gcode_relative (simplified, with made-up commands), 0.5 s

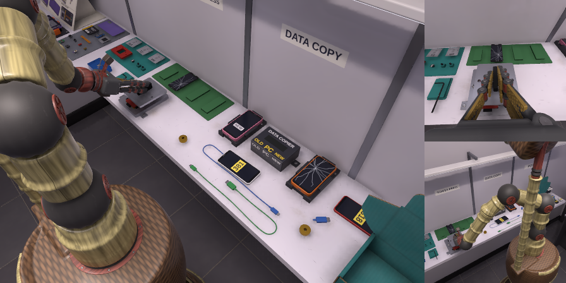R 445 414 991, 82 -3 -58, -4 -100 0, 11. Camera 9 -447 1723, 43 49 -75, 71 -70 -5

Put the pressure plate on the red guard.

G91 G1 X-1.0 Y22.1 Z-6.6 A0.0 B-0.3 C0.5 S0.2
